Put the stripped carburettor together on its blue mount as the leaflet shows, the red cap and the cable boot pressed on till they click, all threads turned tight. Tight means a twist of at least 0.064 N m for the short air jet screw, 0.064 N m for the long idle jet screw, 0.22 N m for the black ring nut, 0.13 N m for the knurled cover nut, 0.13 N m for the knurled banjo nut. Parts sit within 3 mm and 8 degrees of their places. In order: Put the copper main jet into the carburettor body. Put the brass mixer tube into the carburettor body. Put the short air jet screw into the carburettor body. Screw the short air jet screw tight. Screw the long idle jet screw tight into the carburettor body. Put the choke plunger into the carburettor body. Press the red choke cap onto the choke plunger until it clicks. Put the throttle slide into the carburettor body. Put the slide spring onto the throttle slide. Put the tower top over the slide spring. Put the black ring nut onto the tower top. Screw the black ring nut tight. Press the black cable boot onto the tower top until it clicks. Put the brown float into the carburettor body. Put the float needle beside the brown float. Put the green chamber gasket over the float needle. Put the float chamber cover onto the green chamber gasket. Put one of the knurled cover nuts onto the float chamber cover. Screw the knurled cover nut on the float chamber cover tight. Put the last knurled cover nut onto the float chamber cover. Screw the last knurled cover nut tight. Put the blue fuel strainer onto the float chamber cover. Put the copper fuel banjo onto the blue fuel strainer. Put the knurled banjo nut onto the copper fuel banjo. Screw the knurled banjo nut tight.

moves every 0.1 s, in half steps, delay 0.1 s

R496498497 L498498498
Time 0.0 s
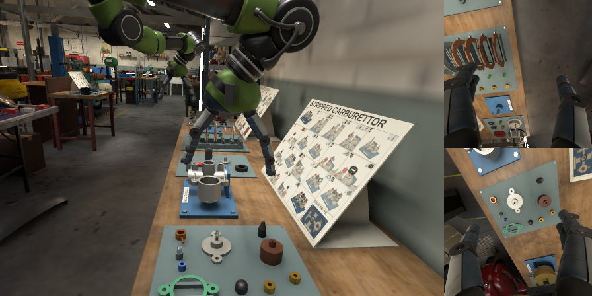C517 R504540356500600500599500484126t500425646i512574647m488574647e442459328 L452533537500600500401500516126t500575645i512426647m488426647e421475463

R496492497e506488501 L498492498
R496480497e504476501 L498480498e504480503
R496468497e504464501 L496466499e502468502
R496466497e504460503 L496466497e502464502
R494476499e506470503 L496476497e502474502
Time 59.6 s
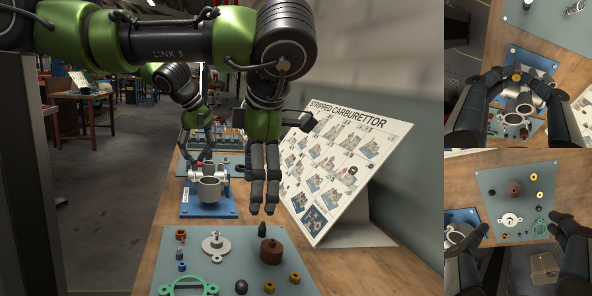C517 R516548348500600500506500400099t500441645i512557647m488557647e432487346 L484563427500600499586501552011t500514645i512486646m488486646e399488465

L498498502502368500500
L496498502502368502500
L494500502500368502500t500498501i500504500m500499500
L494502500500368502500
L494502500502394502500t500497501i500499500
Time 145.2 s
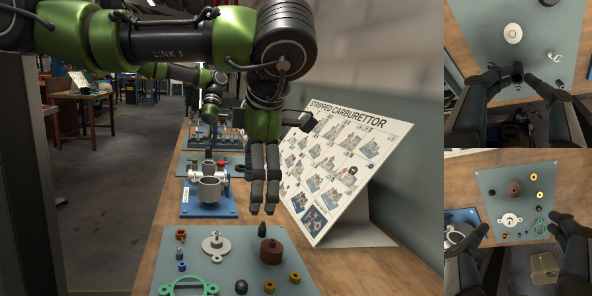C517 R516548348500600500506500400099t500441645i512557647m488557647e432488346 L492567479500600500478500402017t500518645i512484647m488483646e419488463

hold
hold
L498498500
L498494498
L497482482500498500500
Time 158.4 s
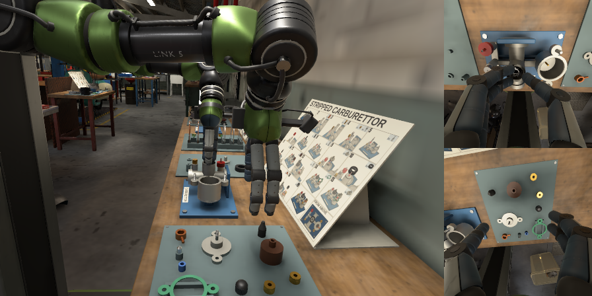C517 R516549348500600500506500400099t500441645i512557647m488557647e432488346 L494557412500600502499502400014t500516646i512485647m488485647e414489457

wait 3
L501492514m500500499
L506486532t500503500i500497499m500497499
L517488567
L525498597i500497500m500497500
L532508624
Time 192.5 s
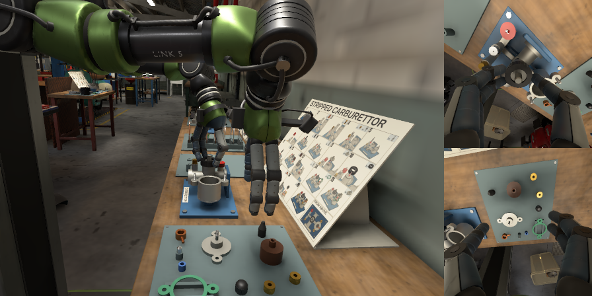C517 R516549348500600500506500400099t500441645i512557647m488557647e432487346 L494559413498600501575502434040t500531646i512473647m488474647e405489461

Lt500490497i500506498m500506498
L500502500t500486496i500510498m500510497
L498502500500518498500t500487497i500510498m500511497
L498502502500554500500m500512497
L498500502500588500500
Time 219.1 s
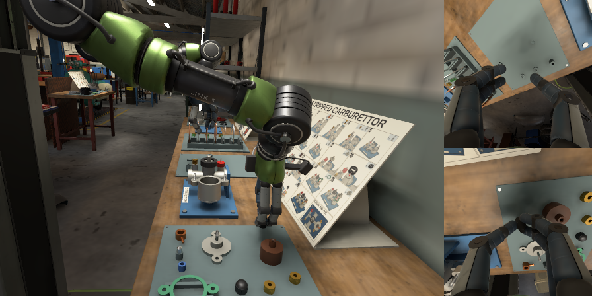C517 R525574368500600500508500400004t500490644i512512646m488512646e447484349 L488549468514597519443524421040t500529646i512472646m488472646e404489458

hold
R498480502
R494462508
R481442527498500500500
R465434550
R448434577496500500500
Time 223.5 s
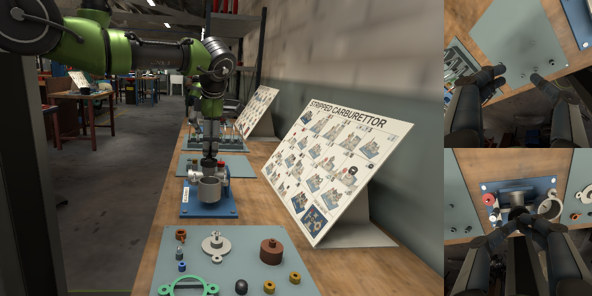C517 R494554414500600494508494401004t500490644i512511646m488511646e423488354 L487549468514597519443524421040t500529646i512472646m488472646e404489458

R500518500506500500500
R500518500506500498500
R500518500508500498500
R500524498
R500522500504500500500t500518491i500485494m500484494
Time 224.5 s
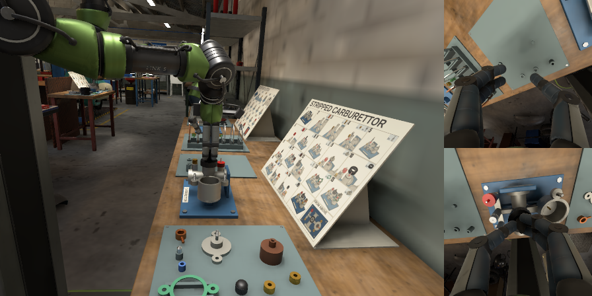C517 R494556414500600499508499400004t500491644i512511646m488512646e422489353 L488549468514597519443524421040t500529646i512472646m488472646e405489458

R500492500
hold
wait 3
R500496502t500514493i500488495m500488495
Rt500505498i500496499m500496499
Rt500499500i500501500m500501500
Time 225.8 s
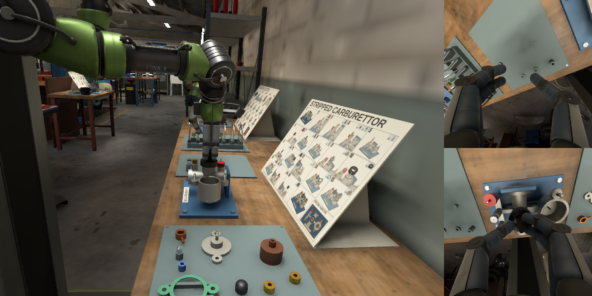C517 R494555414500600500508500400015t500485644i512517646m488517647e422489353 L487549468514597519443524421040t500529646i512472646m488472646e404489458

Ri500502501
Ri500500501m500501500
Rt500499500m500500501
Rt500499500
Rm500499500
hold
R498496500
R498480498
R500462494
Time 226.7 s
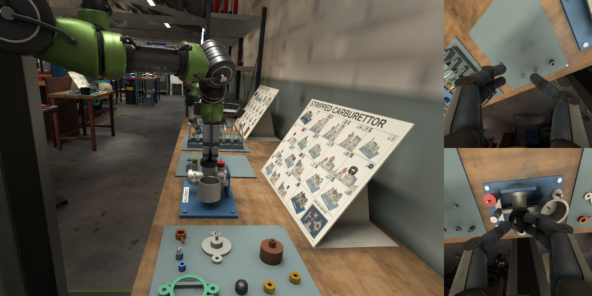C517 R494555414500600500508500400020t500481645i512518647m488518647e422489353 L487549468514597519443524421040t500529646i512472646m488472646e404489458

R509448478
R520444459t500499500
R538464428
R553490401
R562514381
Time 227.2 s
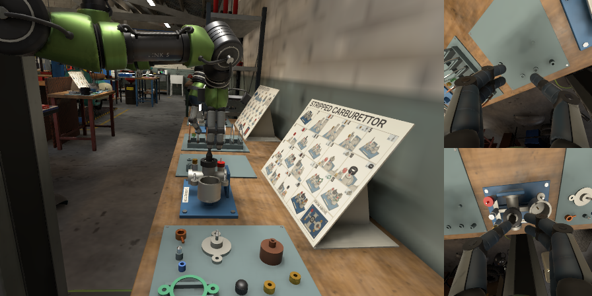C517 R499545405500600500508500400021t500480645i512518647m488518647e422489352 L487549468514597519443524421040t500529646i512472646m488472646e404489458

R567528375
R569534371
R567536371
R567534371
R567534373
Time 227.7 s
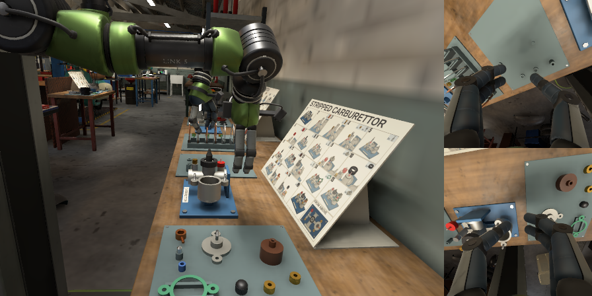C517 R515552377500600501508501400021t500480645i512518647m488518647e433487350 L488549468514597519443524421040t500529646i512472646m488472646e404489458

R560538381
R552542393
R530548417
R511552442
R493548472
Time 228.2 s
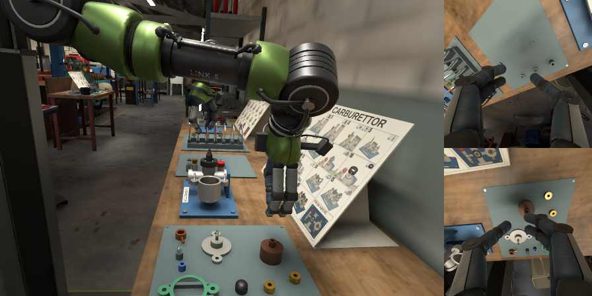C517 R527562353500600501508501400021t500480645i512518647m488518647e446484345 L488549468514597519443524421040t500529646i512472646m488472646e404489458

R487540489
R486524499
hold
hold
hold
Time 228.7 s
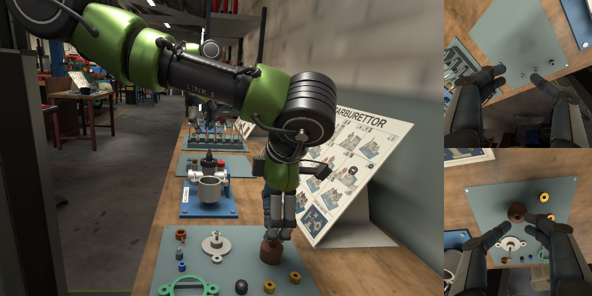C517 R526569350500600500508500400021t500480645i512518647m488518647e446484344 L487549468514597519443524421040t500529646i512472646m488472646e404489458

R498508500
R496518502
R496524502
R496522502
R498516502
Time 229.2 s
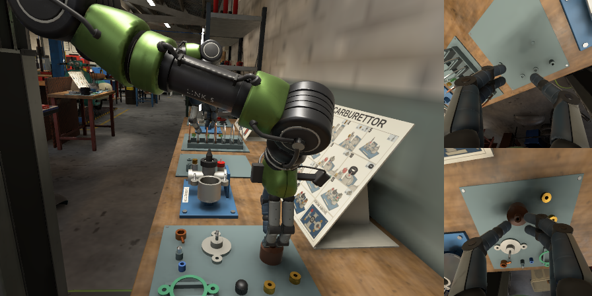C517 R525573351500600500508500400021t500480645i512518647m488518647e448483344 L488549468514597519443524421040t500529646i512472646m488472646e404489458

R498510502
hold
R498500500
hold
Rt500505500i500494500m500495500
hold
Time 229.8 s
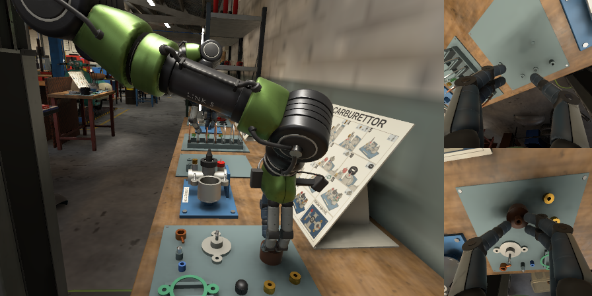C517 R525574351500600500508500400019t500481645i512517647m488517647e449483344 L487549468514597519443524421040t500529646i512472646m488472646e404489458

Rt500505500i500494500m500495500
Rt500505500i500494500m500495500
Rt500505500i500494500m500495500
Rt500500501i500499499m500495500
Rt500499500m500495500
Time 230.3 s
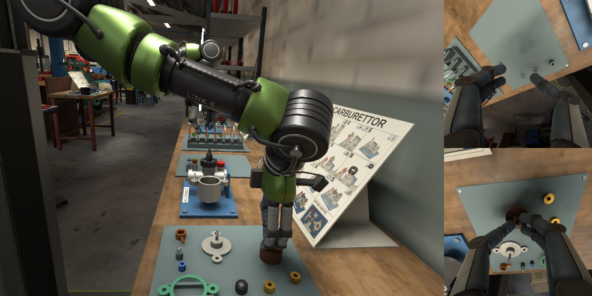C517 R525574351500600500508500400006t500487646i512511648m488509647e449483344 L487549468514597519443524421040t500529646i512472646m488472646e404489458

Rm500495500
Rt500505498i500496499m500499499
Rt500508497i500494498m500498498
R498494500t500508497i500493498m500498498
R498486500i500492498
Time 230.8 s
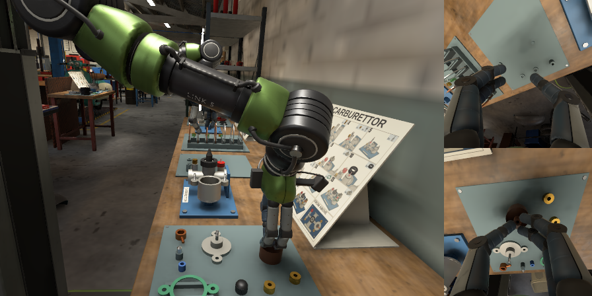C517 R525574351500600500508500400002t500489645i512511647m488505645e449483344 L488549468514597519443524421040t500529646i512472646m488472646e404489458

R498476500
R498470500i500491497
R498472500
hold
R498492500
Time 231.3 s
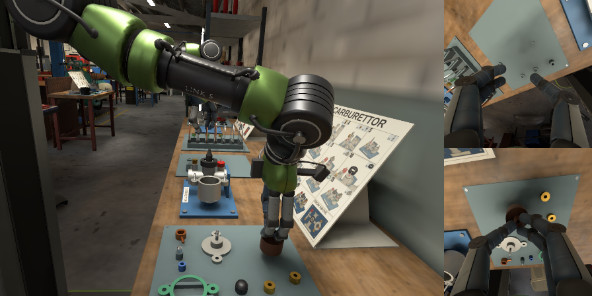C517 R525569351500600500508500400001t500489645i512511648m488504645e446484344 L487549468514597519443524421040t500529646i512472646m488472646e404489458

hold
hold
R494488508500498500500
R485476519498494500500
R468464544498488498500t500504499i500491496
R450456570496482498500
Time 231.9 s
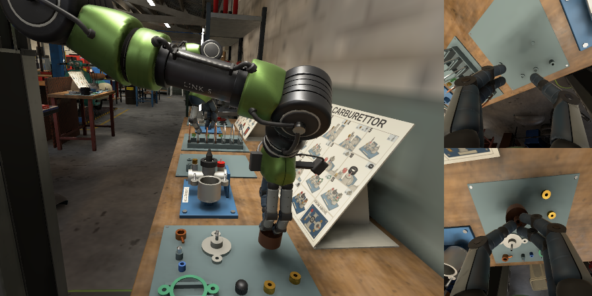C517 R523565354500600499511499401001t500489645i512511647m488504645e442485346 L488549468514597519443524421040t500529646i512472646m488472646e404489458

R433452595494476498500
R424452608494470498500
R418454614494468498500
R418456614494468498500
R422464608494470496500
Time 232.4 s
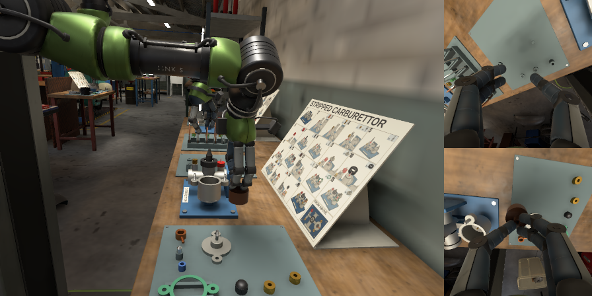C517 R506555377504600494533493406002t500489645i512510647m488504645e425488350 L487549468514597519443524421040t500529646i512472646m488472646e404489458

R429474598496474496500
R444494579498478498500
R459510558500484500500
R476518533
R487518513500496500500
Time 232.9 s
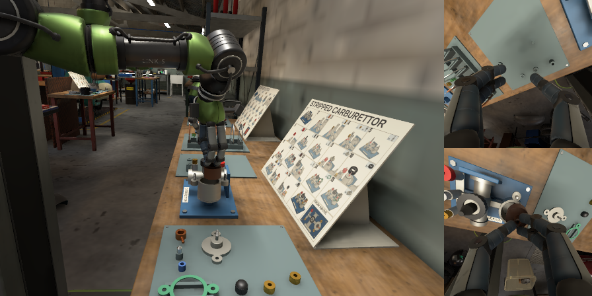C517 R495554394507599492547490412002t500489645i512510647m488504645e420489350 L487549468514597519443524421040t500529646i512472646m488472646e404489458

R496512504
hold
R498500500502500500500
hold
hold
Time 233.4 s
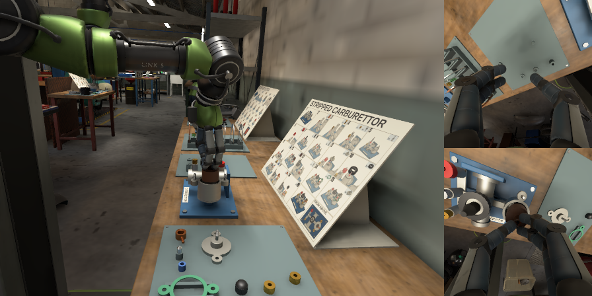C517 R494555395507600493547490413002t500489645i512510647m488504645e419489350 L487549468514597519443524421040t500529646i512472646m488472646e404489458

R498500500
R496504498
R496510498
R496518498
R498520500
R498522500
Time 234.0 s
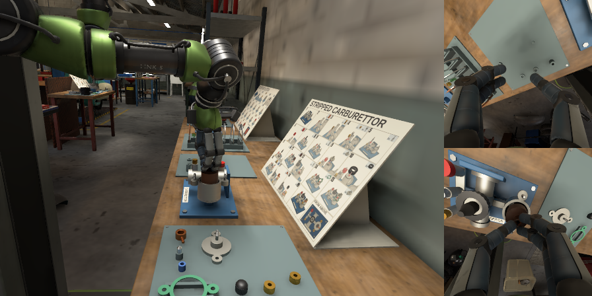C517 R494558394506600493547490412002t500489645i512510647m488504645e420489350 L487549468514597519443524421040t500529646i512472646m488472646e404489458

R498520500
R498520500
R498512500
hold
hold
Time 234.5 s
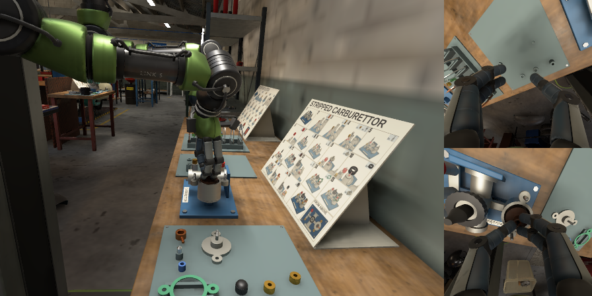C517 R494562395506600493547490412002t500489645i512510647m488504645e420489351 L487549468514597519443524421040t500529646i512472646m488472646e404489458

hold
R500504500
R500508500t500504499i500494498
R498508500t500501499i500498499
Rt500499500i500501500m500501500
Rt500498500i500502500m500503500
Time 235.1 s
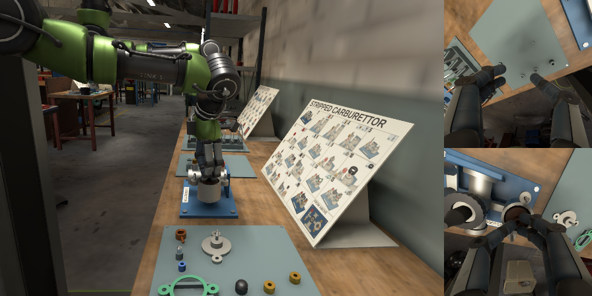C517 R494563395507600493547490412003t500488645i512511647m488504645e420489351 L487549468514597519443524421040t500529646i512472646m488472646e404489458

Rt500497500i500503500m500504500
Rt500496500i500504500m500505501
Rt500495500i500504499m500508501
Rt500495500i500502499m500507501
Rt500495501m500507502
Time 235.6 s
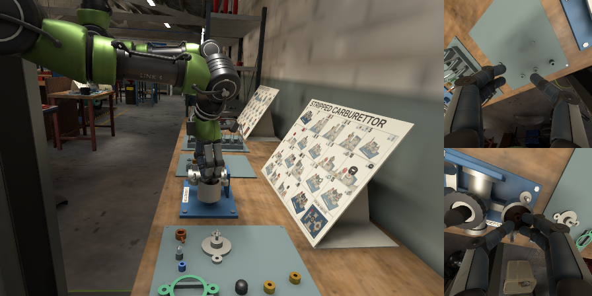C517 R494563395507600493547490412011t500485645i512516647m488511645e420489351 L487549468514597519443524421040t500529646i512472646m488472646e404489458

Rt500495501m500506502
Rt500495501m500507502
Rt500494501
Rm500506501
Rt500499501i500499500m500500501
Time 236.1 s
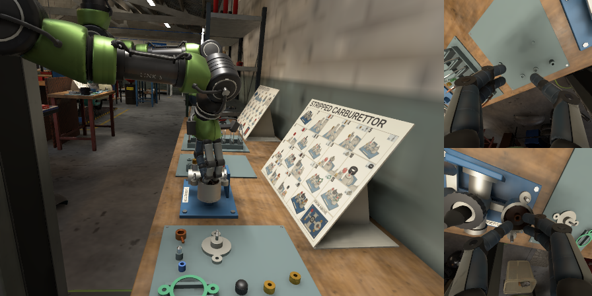C517 R494563394507600493547490412017t500483644i512516646m488517646e420489351 L487549468514597519443524421040t500529646i512472646m488472646e404489458

R498502500t500503499i500497499m500496499
Rt500505499i500495499m500494499
R496500496500502500500t500506498i500495498m500493498
R495492478500516500500t500505499i500496499
R490482453502536500500t500496502i500504501m500504501
R486484415504562502500m500505502
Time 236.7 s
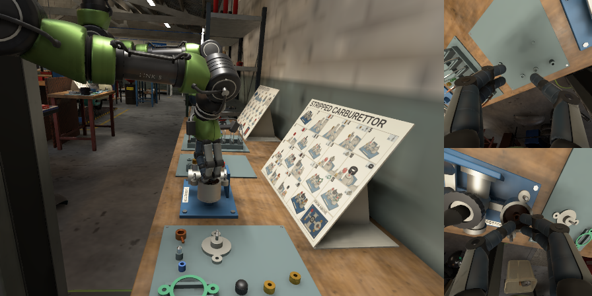C517 R494562392506600492542490410005t500489643i512511645m488511645e417489350 L488549468514597519443523421040t500529646i512472646m488472646e404489458

R480494385506584502500t500494502i500506502m500505502
R475504365508600502500i500503501
R473510358508606500500
R473514360506606498500m500501500
R475520371504600498500
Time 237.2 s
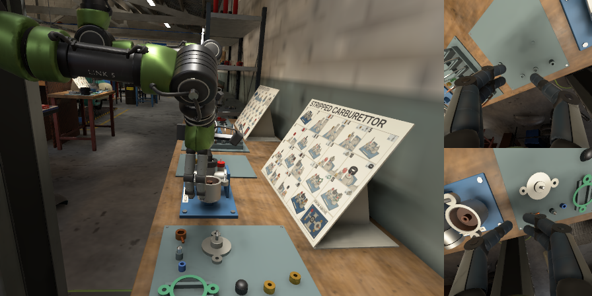C517 R489562365499600497474497403017t500482646i512516647m488516647e399488349 L487549468514597519443524421040t500529646i512472646m488472646e404489458

R473530400504584498500
R473542433502562498500
R476548469500536498500
R482544493
R488530505
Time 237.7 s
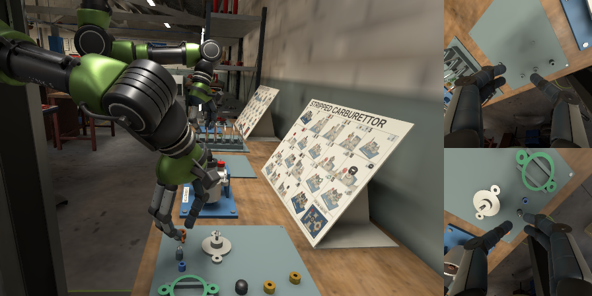C517 R484570348499600501429500429017t500482646i512517647m488517647e393486354 L487549468514597519443524421040t500529646i512472646m488472646e405489458

hold
hold
R498500500
hold
R498502500
R500512502
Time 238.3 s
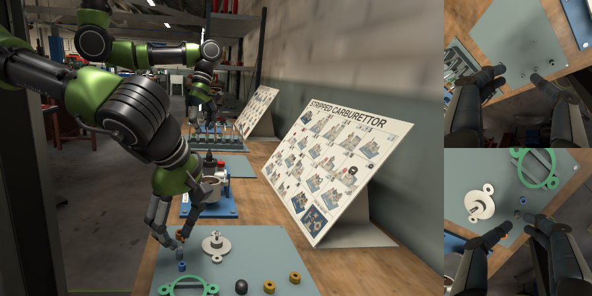C517 R483573349500600500429500430017t500482646i512517647m488517647e393486354 L487549468514597519443524421040t500529646i512472646m488472646e405489458

R500526502
R500530502
R500528502
R500516500
hold
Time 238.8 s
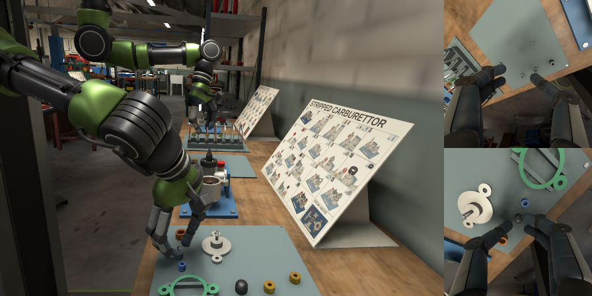C517 R484579349500600500429500430017t500482646i512517647m488517647e395487353 L488549468514597519443524421040t500529646i512472646m488472646e405489458

hold
Rt500504500i500495500m500495500
Rt500505500m500494500
Rt500505500i500494500m500494500
Rt500505500i500494500m500494500
Rt500505500i500497500m500494500
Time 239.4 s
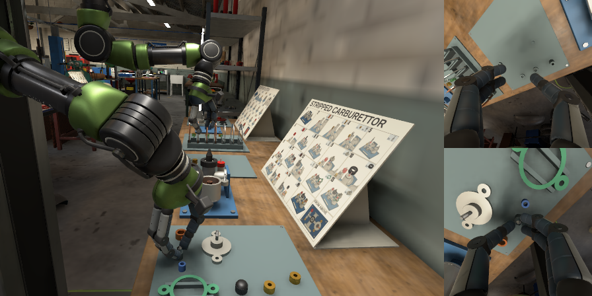C517 R484579349500600500429500430006t500488646i512511647m488510647e395487353 L487549468514597519443524421040t500529646i512472646m488472646e405489458

Rt500505500i500500499m500494500
Rt500501500i500497499m500498499
R498492502t500503498i500494498m500498498
R498482500
R498472500
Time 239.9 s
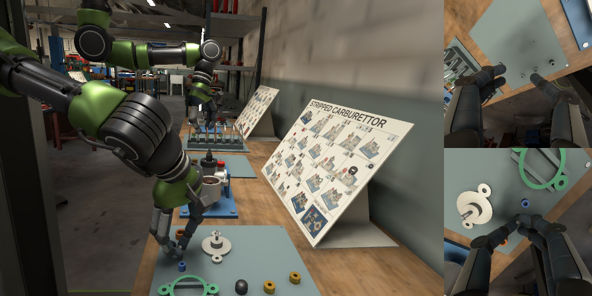C517 R484578349500600500429500430000t500491645i512510647m488505645e394486354 L488549468514597519443524421040t500529646i512472646m488472646e405489458

R498468500m500499500
R498476500
hold
hold
hold
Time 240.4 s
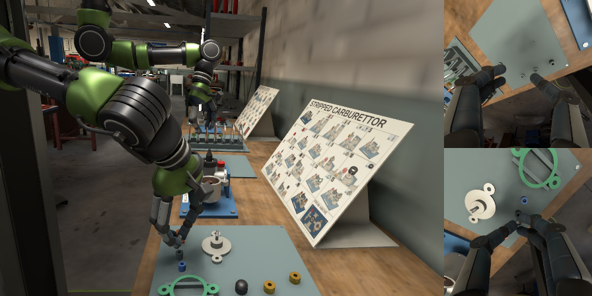C517 R484573349500600500429500430000t500491645i512510647m488504645e393486354 L487549468514597519443524421040t500529646i512472646m488472646e405489458

R501488510498492500500
R505474526498478500500
R513462559498452500500
R521456591498428500500
R526456615496408500500
R529456628496396500500
